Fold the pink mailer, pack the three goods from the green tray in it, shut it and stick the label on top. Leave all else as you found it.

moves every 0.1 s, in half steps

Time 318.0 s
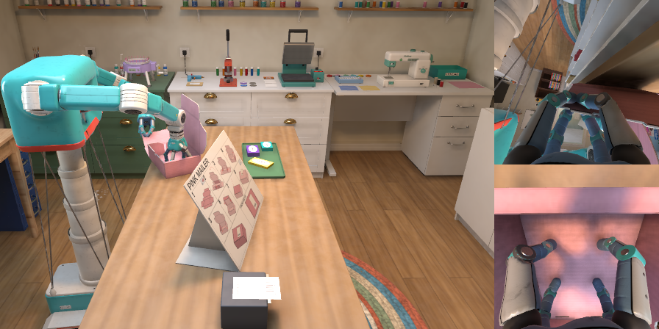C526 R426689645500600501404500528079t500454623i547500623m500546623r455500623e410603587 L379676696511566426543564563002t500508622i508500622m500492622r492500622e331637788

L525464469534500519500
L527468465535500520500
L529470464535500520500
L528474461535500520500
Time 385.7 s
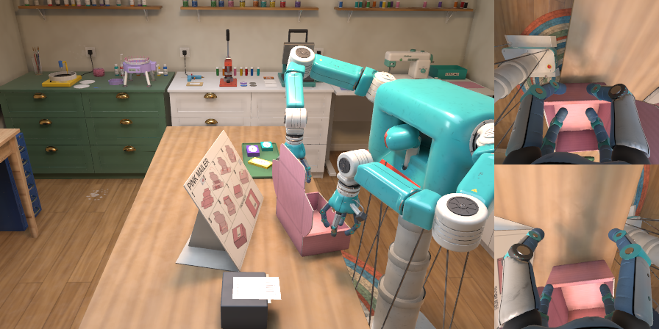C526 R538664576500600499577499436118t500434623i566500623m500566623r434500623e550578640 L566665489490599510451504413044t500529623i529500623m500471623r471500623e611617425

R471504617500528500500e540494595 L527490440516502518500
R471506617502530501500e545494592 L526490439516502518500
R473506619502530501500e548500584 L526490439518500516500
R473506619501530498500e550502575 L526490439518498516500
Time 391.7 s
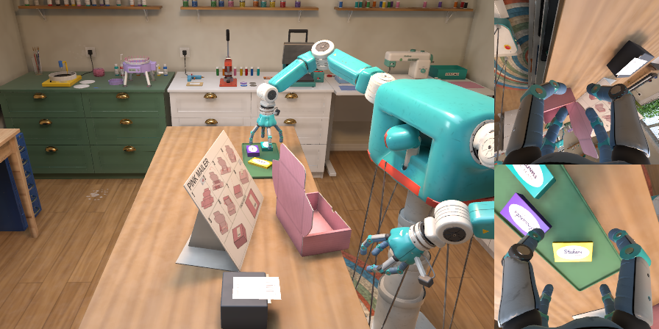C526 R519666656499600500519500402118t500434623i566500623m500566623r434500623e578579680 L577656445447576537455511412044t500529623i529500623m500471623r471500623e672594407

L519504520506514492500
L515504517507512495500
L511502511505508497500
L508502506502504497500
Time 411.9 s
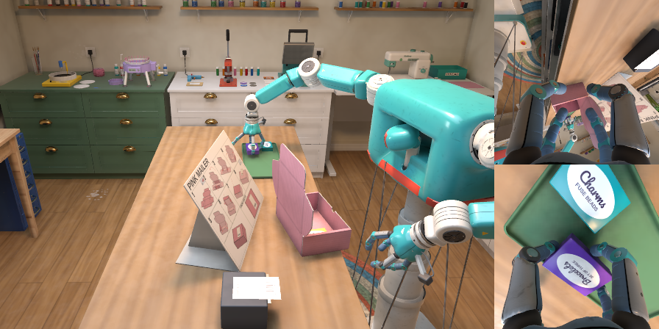C526 R504685682500600500510500401080t500457625i535500623m500550625r403500608e566596673 L581656449454577545447518417044t500529623i529500623m500471623r471500623e672595407

Ri495500501r509500507
Rr509500507
Rr510500507
Rr510500506
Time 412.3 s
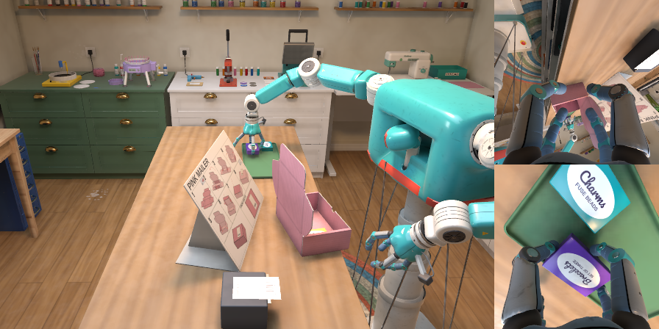C526 R504685682500600500510500401080t500457625i534500625m500550625r412500614e566596673 L581656449454577545447518417044t500529623i529500623m500471623r471500623e672595407

Rr510500506
Rr510500505
Rr511500505
Rr511500504
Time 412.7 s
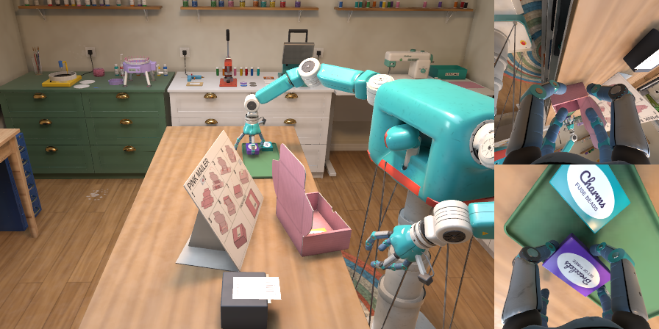C526 R504685682500600500510500401080t500457626i534500625m500550625r425500621e566596673 L581656449454577545447518417044t500529623i529500623m500471623r471500623e672595407

Rr511500504
Ri494500499r511500504
hold
hold
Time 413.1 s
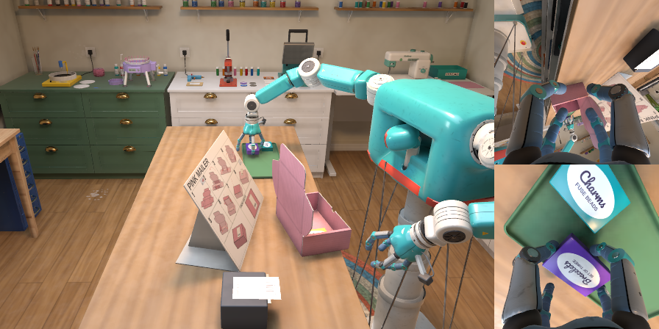C526 R504685682500600500510500401080t500457626i534500625m500550625r437500625e566596673 L581656449454577545447518417044t500529623i529500623m500471623r471500623e672595407

Rr503500500
Rr511500502
Rr511500502
Rr511500502
Rr511500501
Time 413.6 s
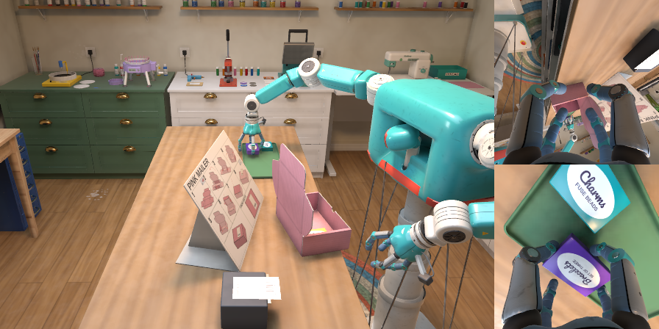C526 R504685682500600500510500401080t500457625i534500625m500550625r447500627e566596673 L581656449454577545447518417044t500529623i529500623m500471623r471500623e672595407

Rr511500501
Rr511500500
Rr511500500
hold
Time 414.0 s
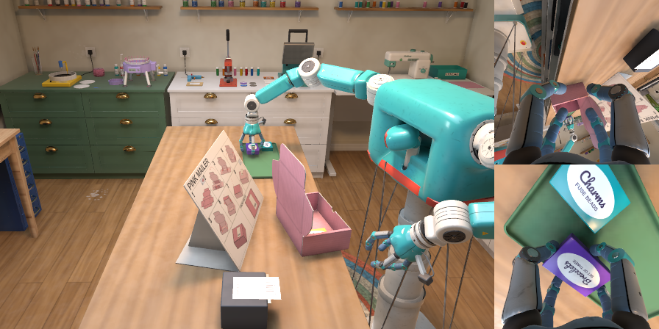C526 R504685682500600500510500401080t500457625i534500625m500550625r459500628e566596673 L581656449454577545447518417044t500529623i529500623m500471623r471500623e672595407

hold
R501448498500512500500
R503398492500524500500
R513392467500532500500
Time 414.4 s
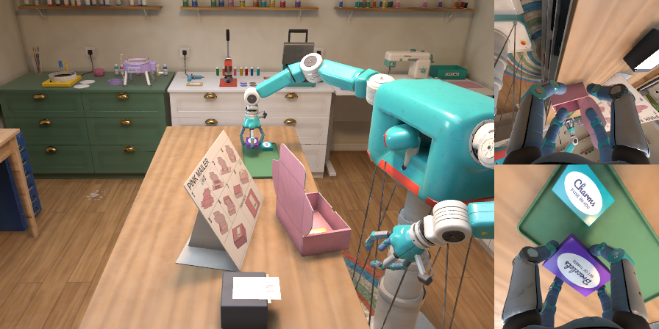C526 R504674681500600500501500400080t500457625i534500625m500550625r464500628e569590675 L581656449455577545447518417044t500529623i529500623m500471623r471500623e672595407

R524418435500536500500e534438514
R530454407500534500500e523450506
R537484389501530498500
R540498384501530498500
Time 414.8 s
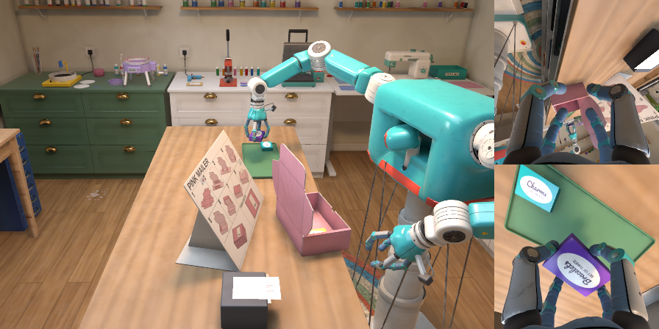C526 R509662665499600500479500402080t500457625i534500625m500550625r464500628e574579677 L581656449454577545447518417044t500529623i529500623m500471623r471500623e672595407

R540498381500530500500
R540498381500530500500
R540500381500530500500e475482470
R539500383500530500500e469482462
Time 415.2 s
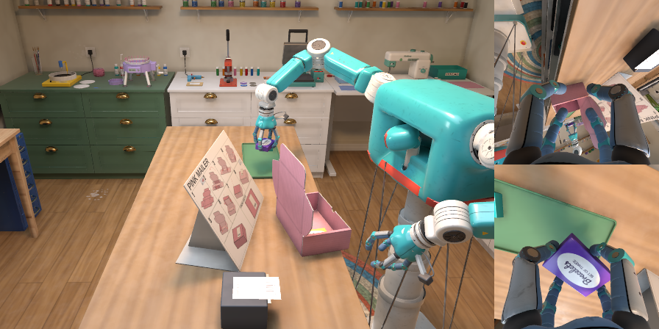C526 R518662636500600501456500410080t500457625i534500625m500550625r464500628e571576673 L581656449454577545447518417044t500529623i529500623m500471623r471500623e672595407

R537498382500528500500e463484456
R539500383500528500500e460486448
R539500383500530500500e457486438
R539500383500530500500e458486431
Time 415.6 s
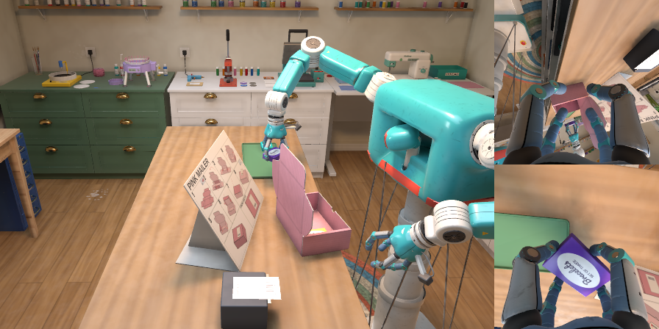C526 R526661610500600501438501422080t500457625i534500625m500550625r464500628e562573661 L581656449454577545447518417044t500529623i529500623m500471623r471500623e672595407

R539498380499530502500e458486421
R539500383499530502500e460490415
R539500383500530500500e463492407
R539500383500530500500e470492402
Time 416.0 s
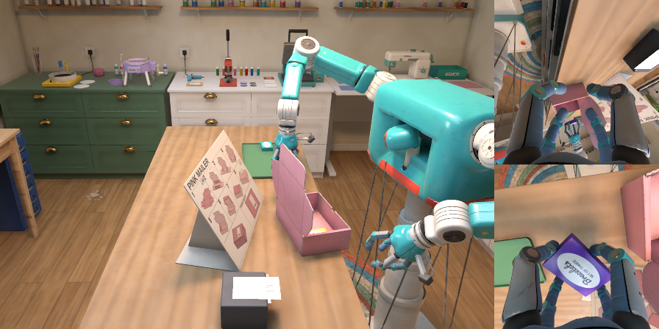C526 R534661583500600501422500437080t500457625i534500625m500550625r464500628e553571642 L581656449454577545447518417044t500529623i529500623m500471623r471500623e672595407

R539498383499530502500e477496397
R539498383499530502500e485496394
R539500383500528500500e492498391
R539502380500528500500e498504389
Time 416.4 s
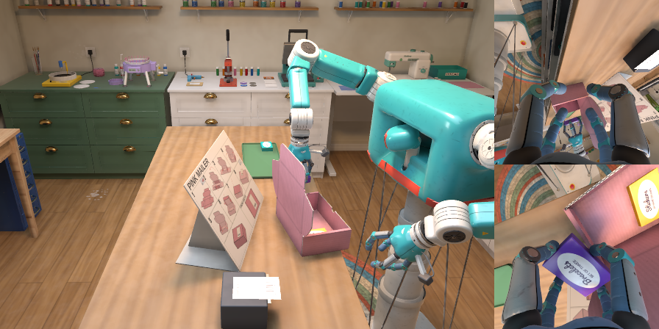C526 R543661557500600501410500456080t500457625i534500625m500550625r464500628e549570618 L581656449454577545447518417044t500529623i529500623m500471623r471500623e672595407

R538508385499528502500e506510393
R531538412497522500500e505526410
R520568442497516500500
R510572472
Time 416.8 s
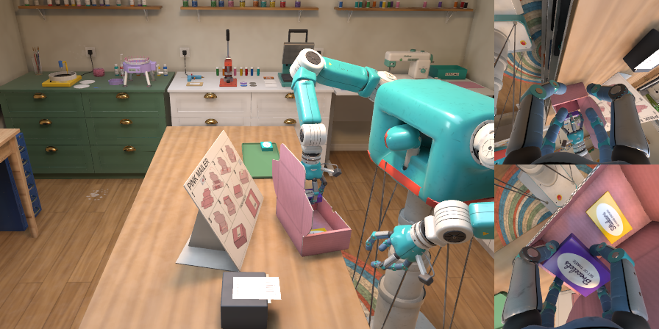C526 R549668537500600500404500472080t500457625i534500625m500550625r464500628e550576598 L581656449454577545447518417044t500529623i529500623m500471623r471500623e672595407

R503558492
R502550501500500500500
R502550501
R500548500
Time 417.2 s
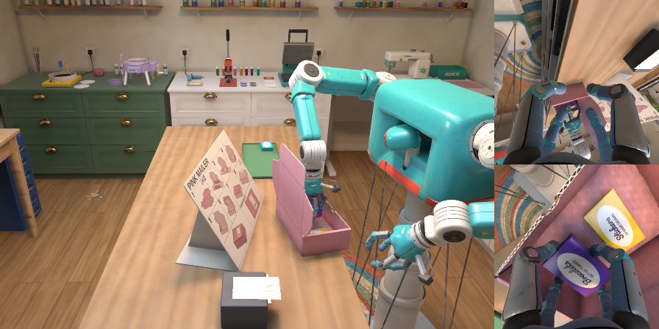C526 R549680536500600500404500473080t500457625i534500625m500550625r464500628e549585594 L581656449454577545447518417044t500529623i529500623m500471623r471500623e672595407

R502544501
R502528501
hold
R502502501
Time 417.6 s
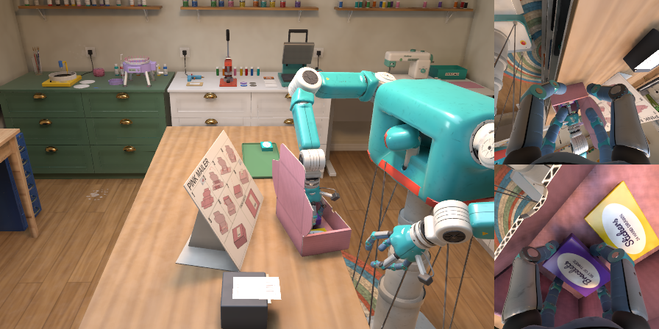C526 R549686536500600500404500473080t500457625i534500625m500550625r464500628e549589593 L581656449454577545447518417044t500529623i529500623m500471623r471500623e672595407

hold
hold
R502504501e502492497
R502508501
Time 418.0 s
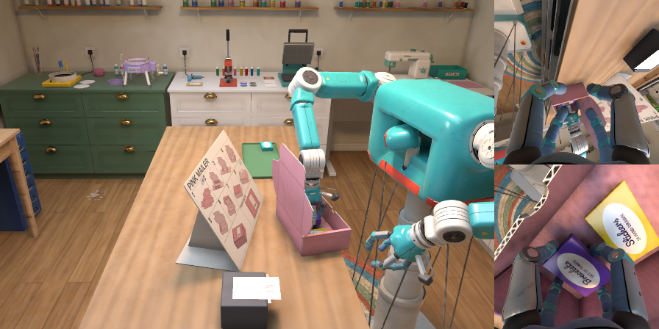C526 R549686536500600500404500473080t500457625i534500625m500550625r464500628e549589593 L581656449454577545447518417044t500529623i529500623m500471623r471500623e672595407

R501510498
R500510500
R500510500
R500510500
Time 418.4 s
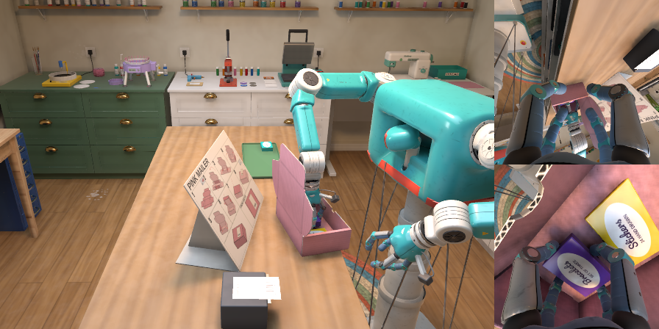C526 R549688536500600500404500473080t500457625i534500625m500550625r464500628e549590592 L581656449454577545447518417044t500529623i529500623m500471623r471500623e672595407

R502512501
R502500501r504500499
R502500501r502500499
hold
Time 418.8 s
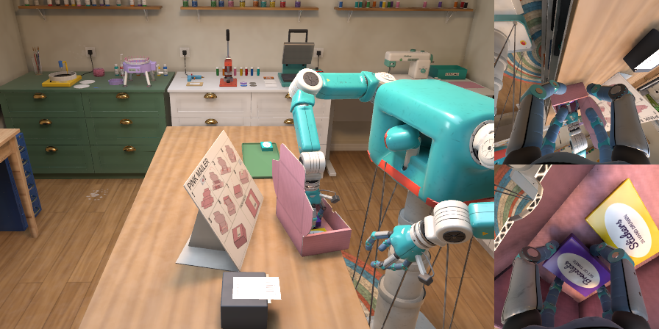C526 R549688536500600501404500473080t500457625i534500625m500550625r466500627e549590592 L581656449454577545447518417044t500529623i529500623m500471623r471500623e672595407

hold
hold
hold
Rt500483498i508500500m500508499r496500498
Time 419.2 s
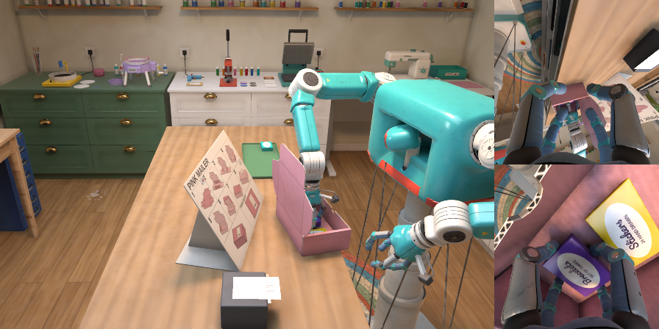C526 R549688536500600500404500473080t500457625i534500625m500550625r466500627e549590592 L581656449454577545447518417044t500529623i529500623m500471623r471500623e672595407

Ri509500500m500511498
Rt500483498i509500500r496500498
Rt500489498m500508499r495500499
Rt500500499i501500499m500502500r494500499
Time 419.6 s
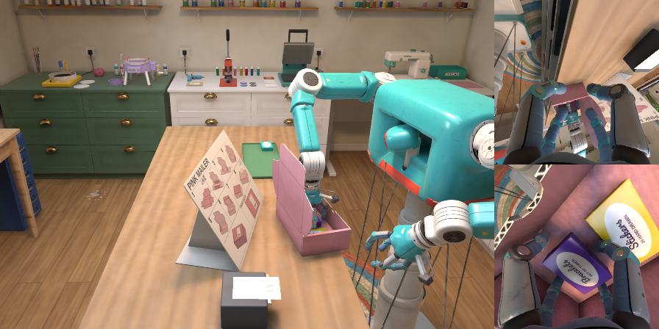C526 R549688536500600500404500473107t500439623i543500625m500560623r462500625e549590592 L581656449454577545447518417044t500529623i529500623m500471623r471500623e672595407

Rt500506500i499500499r493500499
Ri498500499m500498500r493500499
Rt500505500r494500499
Rt500503500
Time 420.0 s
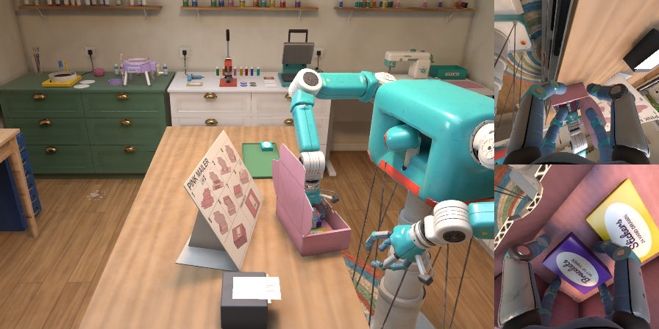C526 R549688536500600500404500473101t500445623i541500624m500560623r454500624e549590592 L581656449454577545447518417044t500529623i529500623m500471623r471500623e672595407

hold
hold
R502454501t500495500i518500500r489500500
R500406503t500494500r488500500
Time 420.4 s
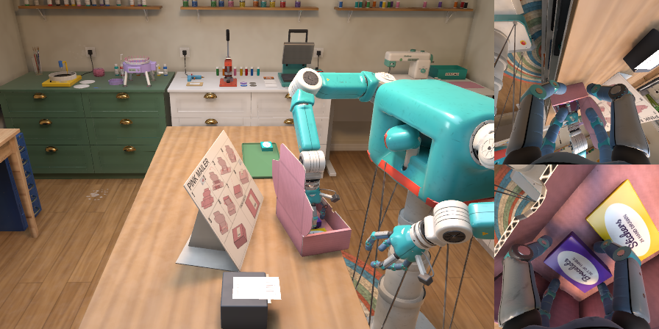C526 R549685536500600500404500473100t500446623i543500624m500559623r451500623e549587593 L581656449455577545447518417044t500529623i529500623m500471623r471500623e672595407

R499386507i516500499e507418533
R500396520e509424540
R493422551500494500500e504440567
R486452586500490500500e499456591
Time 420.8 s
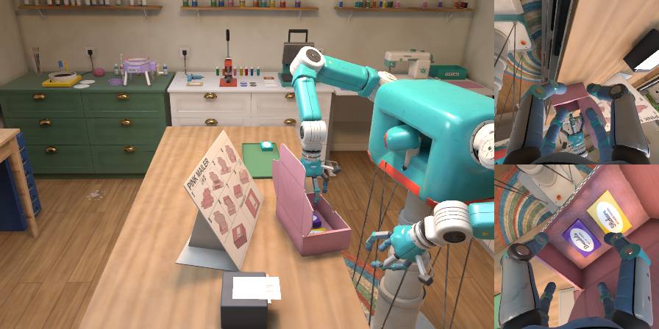C526 R548663542499600500404499471105t500441623i559500623m500559623r441500623e550572604 L581656449454577545447518417044t500529623i529500623m500471623r471500623e672595407

R481472605500488500500e501468602
R482484610501488498500e505478606
R482490610501488498500e511486608
R482492610500488500500e520488607
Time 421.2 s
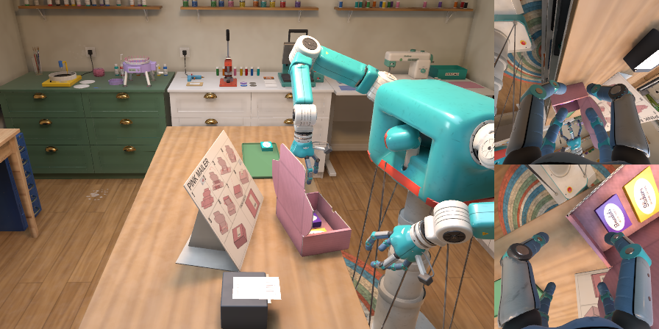C526 R545658562500600500407500464105t500441623i559500623m500559623r441500623e551567627 L581656449454577545447518417044t500529623i529500623m500471623r471500623e672595407

R483496612500488500500
R485500613501490498500
R486506611501490498500
R487510610500488500500e543506590
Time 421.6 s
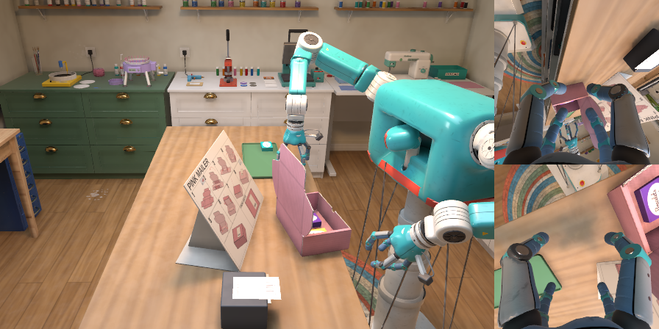C526 R540657590500600499411500455105t500441623i559500623m500559623r441500623e558567650 L581656449454577545447518417044t500529623i529500623m500471623r471500623e672595407

R486512611500488500500
R486510611500488500500
R486510611502488501500
R486510611502488501500
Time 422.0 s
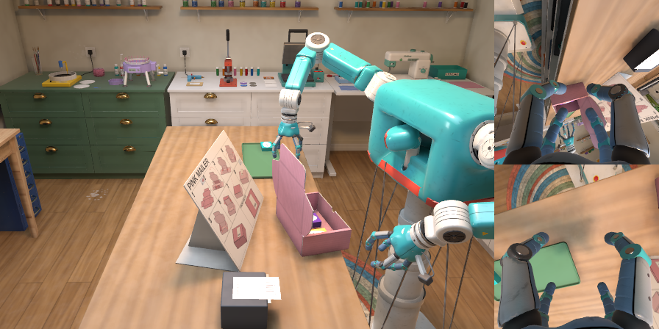C526 R537659614500600499415499447105t500441623i559500623m500559623r441500623e570570669 L581656449454577545447518417044t500529623i529500623m500471623r471500623e672595407

R487512610501488498500
R486512611501490498500
R486510611500490500500
R486510611500488500500
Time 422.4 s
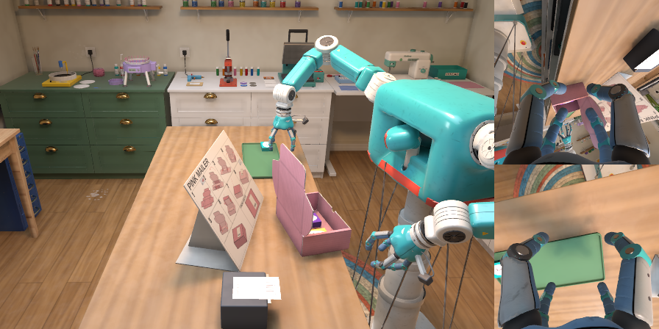C526 R534661639500600500420500440105t500441623i559500623m500559623r441500623e583575681 L581656449454577545447518417044t500529623i529500623m500471623r471500623e672595407

R487510610500488500500
R486510611500488500500
R486512611500488500500
R486512611500488500500
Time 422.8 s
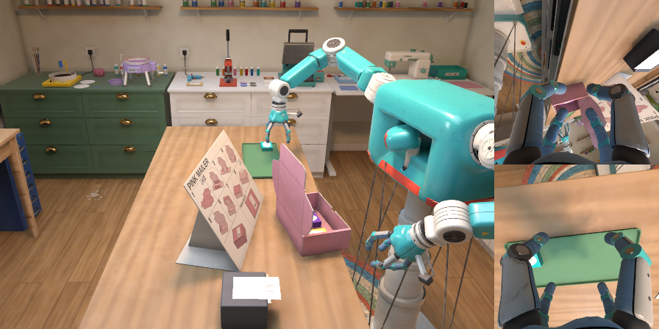C526 R531663664500600499426500433105t500441623i559500623m500559623r441500623e592578687 L581656449454577545447518417044t500529623i529500623m500471623r471500623e672595407

R484510610500488500500
R484510610500488500500
R484512610502488501500
R486512601500488503500
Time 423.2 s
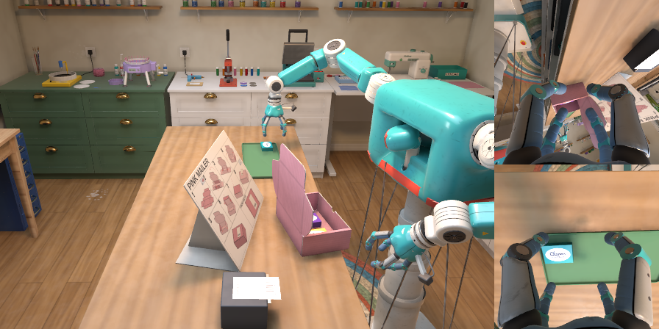C526 R528665688500600500432500427105t500441623i559500623m500559623r441500623e592579688 L581656449454577545447518417044t500529623i529500623m500471623r471500623e672595407

R492508565
hold
hold
R501500498
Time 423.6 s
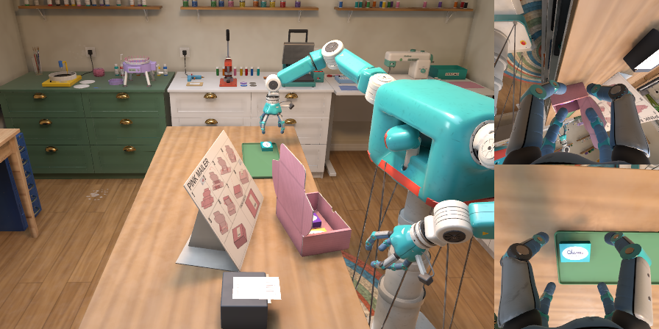C526 R527666697499600500434499425105t500441623i559500623m500559623r441500623e591580687 L581656449454577545447518417044t500529623i529500623m500471623r471500623e672595407

R500506500t500505500i495500500m500496500r504500500
R490526500500498500500t500506500m500495500r505500500
R478548498i495500500m500495500
R473560499i495500500m500495500r505500500
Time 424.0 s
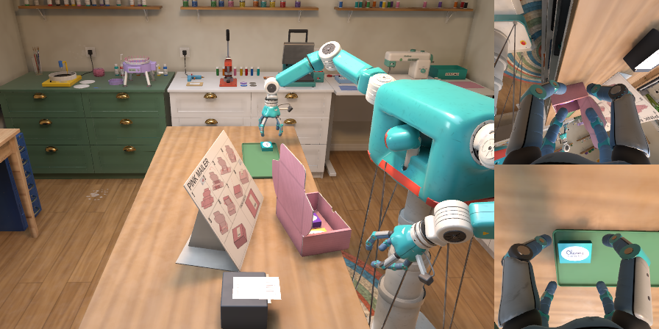C526 R525671696499600500435499424096t500446623i555500623m500555623r444500623e587582686 L581656449454577545447518417044t500529623i529500623m500471623r471500623e672595407

R476562499m500496500r504500500
R486564499500500500500t500501500
R496564499t500502500
R500550500t500503500i492500500m500492500r508500500
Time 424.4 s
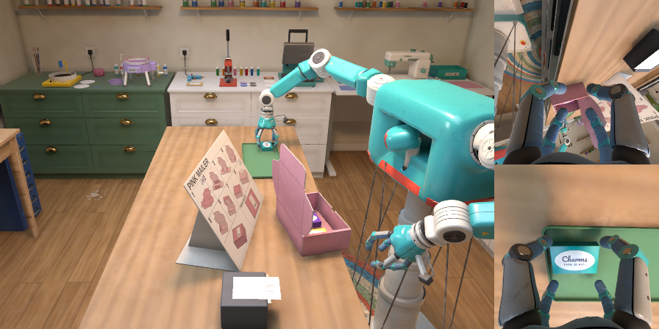C526 R521684696500600500435500424091t500447623i552500623m500552623r448500623e578589682 L581656449454577545447518417044t500529623i529500623m500471623r471500623e672595407

R502534501t500501500i499500500m500499500r501500500
R502518501i501500500m500501500
Rr497500500
Rm500502500
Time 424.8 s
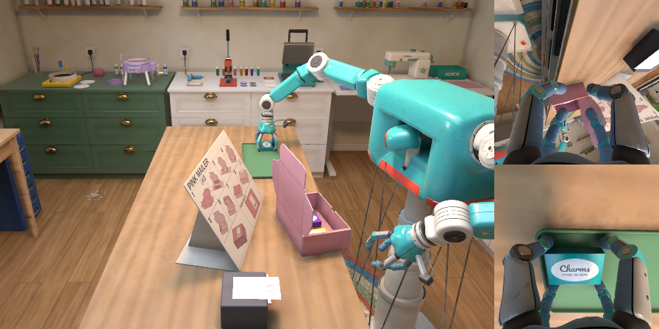C526 R521689696499600500435500424089t500448623i550500623m500551623r451500623e577592681 L581656449454577545447518417044t500529623i529500623m500471623r471500623e672595407

Rr496500500
Rt500505500i495500500m500496500r504500500
R500502500t500506500m500495500r505500500
R500500500i495500500m500495500
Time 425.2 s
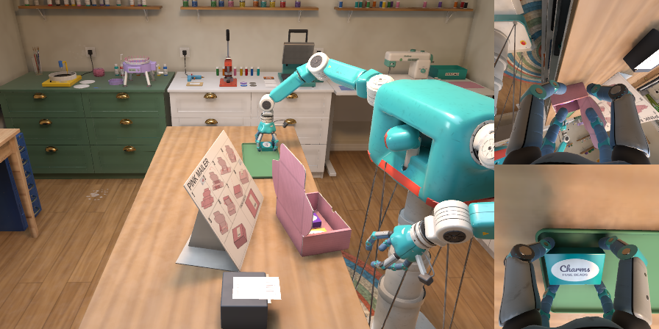C526 R521689697499600500435500424084t500452623i548500623m500549623r452500623e577592681 L581656449454577545447518417044t500529623i529500623m500471623r471500623e672595407

Rt500503500i495500500m500495500r505500500
Rt500502500i495500500m500495500r505500500
Rt500504500i495500500m500495500r505500500
Rt500500499i499500500m500499500r501500500
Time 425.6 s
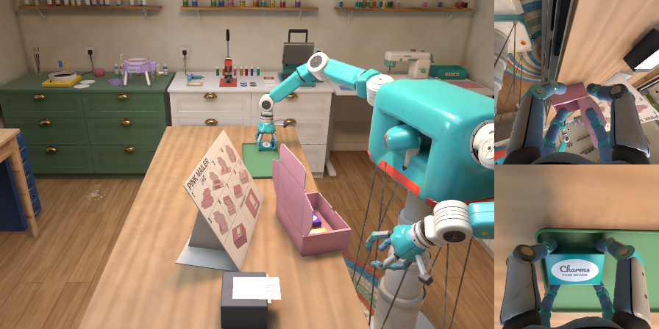C526 R521688696500600500435500424077t500454623i545500623m500545623r456500623e577592681 L581656449454577545447518417044t500529623i529500623m500471623r471500623e672595407

Rt500507499i489500499m500489499r511500499
Rt500515498i478500496m500479496r521500496
Rt500521496i471500492m500471492r529500492
hold
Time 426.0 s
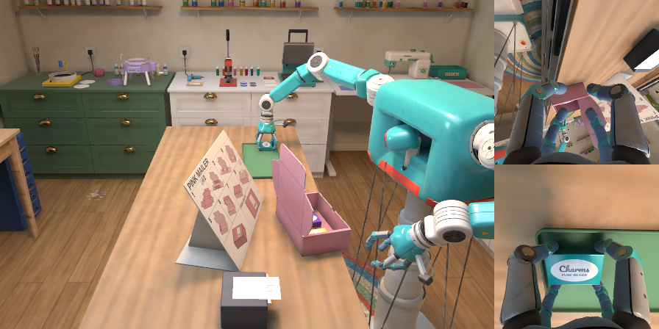C526 R521688696500600500435500424072t500457623i542500623m500542623r459500623e577592681 L581656449454577545447518417044t500529623i529500623m500471623r471500623e672595407

Rt500518496i473500493m500474493r526500493
hold
Rm500474493
hold
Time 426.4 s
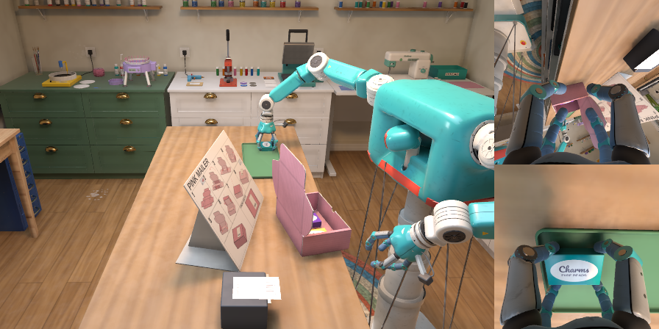C526 R521688696500600500435500424069t500458623i541500623m500541623r460500623e577592681 L581656449454577545447518417044t500529623i529500623m500471623r471500623e672595407

hold
R502450501500486500500e518466506
R502400497500474500500e539442515
R506386479500468500500
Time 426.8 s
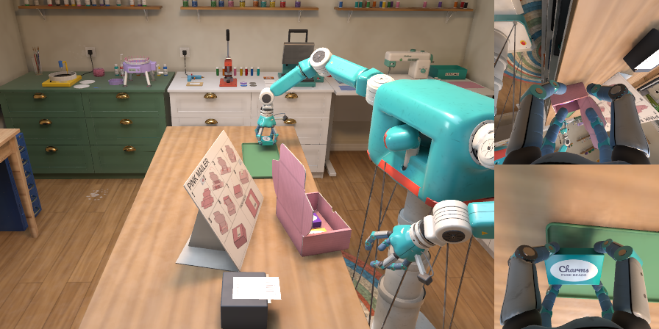C526 R521678696500600500442500418069t500459623i542500623m500541623r462500623e581585683 L581656449455577545447518417044t500529623i529500623m500471623r471500623e672595407

R511402457500464500500
R514436427500464500500
R519468398500466500500
R522488385500468500500
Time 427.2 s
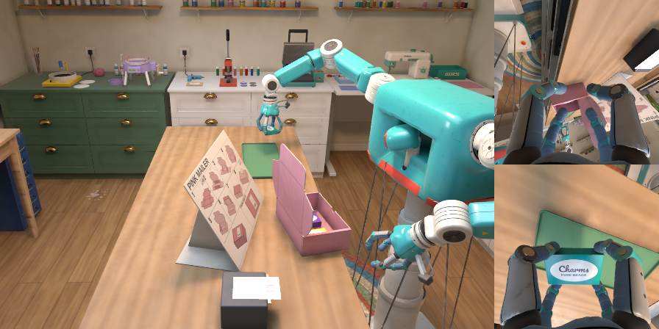C526 R524663684499600500463500407069t500458623i542500623m500541623r461500623e590579686 L581656449454577545447518417044t500529623i529500623m500471623r471500623e672595407

R523496383500470500500
R523500383500472500500
R522500382500472500500m501475493r524500493e477488484
R523500381500470500500m501475493
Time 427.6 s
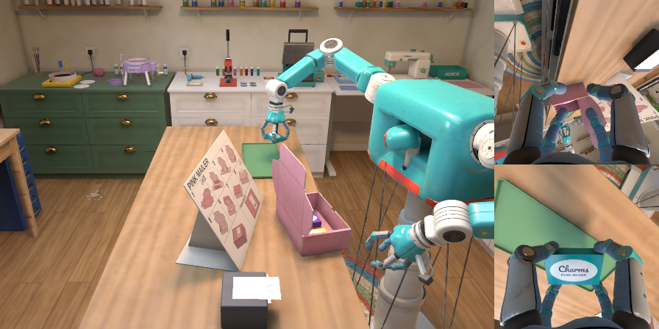C526 R529662655499600500487500401070t500457623i541500623m500541623r460500623e587577684 L581656449454577545447518417044t500529623i529500623m500471623r471500623e672595407

R523498383500470500500m501475493
R523500383498470499500m501475493
R523500383498472499500m502475493
R525500382500472500500m502475493e440488447
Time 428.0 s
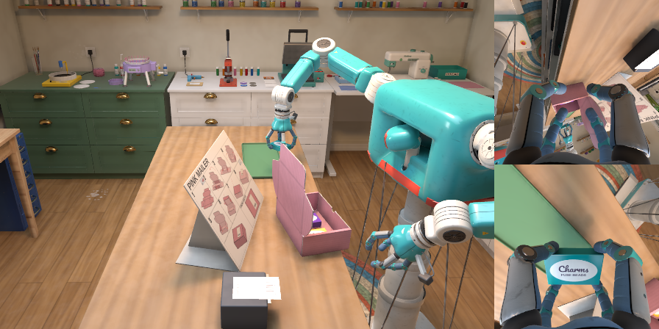C526 R533662629500600500510500400070t500457623i541500623m500541623r460500623e576576677 L581656449454577545447518417044t500529623i529500623m500471623r471500623e672595407

R525500382500470500500m502475493e437486438
R523500383500470500500m502475493e436490429
R523500383498470499500m502475493e438494420
R522500382498470499500m502475493e441494413
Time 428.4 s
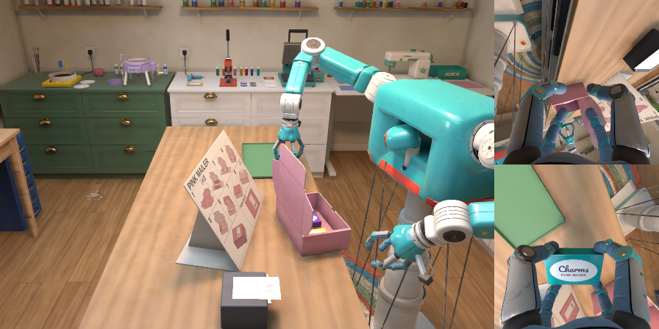C526 R538661602500600500532500405070t500457623i541500623m500541623r460500623e562574661 L581656449454577545447518417044t500529623i529500623m500471623r471500623e672595407

R522500382500472500500m502475493
R522498382499472502500m502475493
R523500383499470502500m502475493
R523500383500470500500m502475493e467502393
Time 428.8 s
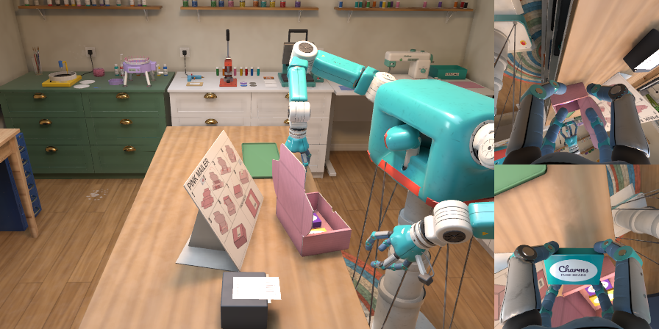C526 R543661576499600500552500415070t500457623i541500623m500541623r460500623e551575640 L581656449454577545447518417044t500529623i529500623m500471623r471500623e672595407

R523500383500472500500m502475493e477502390
R523498381498472499500m502475493e485508394
R525500382498470499500m502475493e493512393
R523500383499470502500i474499493m502475493r524499493e501514389
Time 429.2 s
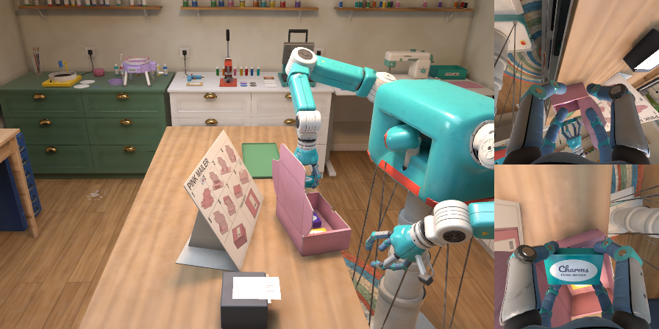C526 R547661550500600500570500428070t500457623i541500623m500541623r460500623e547577615 L581656449454577545447518417044t500529623i529500623m500471623r471500623e672595407

R523500383499470502500i474499493m502475493r524499493e508518397
R523500381500470500500i474499493m502475493r524499493e516524393
R522510388500472500500i474499493m502475493r524499493e523528396
R518540412498478499500i474499493m503475493r524499493
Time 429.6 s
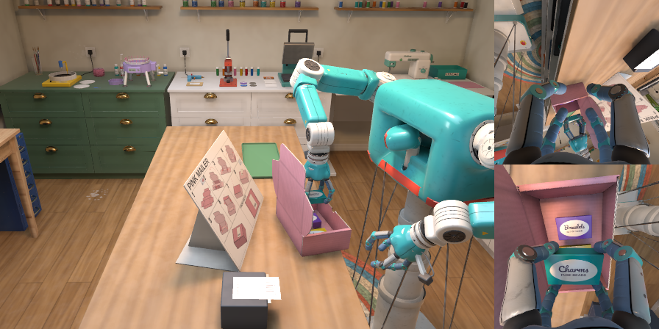C526 R552661524500600501584500445070t500458623i541500623m500541623r460500623e550582591 L581656449454577545447518417044t500529623i529500623m500471623r471500623e672595407

R513568442497486500500i474499493m503475493r524499493
R505572474499494502500i474499493m503475493r524499493
R502564494499498502500i474499493m503475493r524499493
R501558498i474499493m503475493r524499493
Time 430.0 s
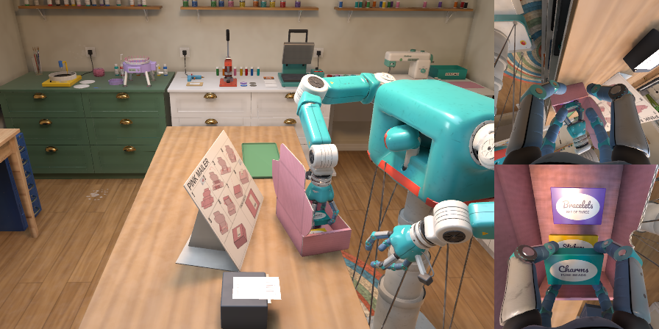C526 R554675516500600500587500451070t500458623i541500623m500541623r460500623e552593583 L581656449454577545447518417044t500529623i529500623m500471623r471500623e672595407

R500552500i474499493m503475493r524499493e503524492
R502534501i474499493m503475493r524499493
Ri474499493m503475493r524499493
Ri474499493m503475493r524499493
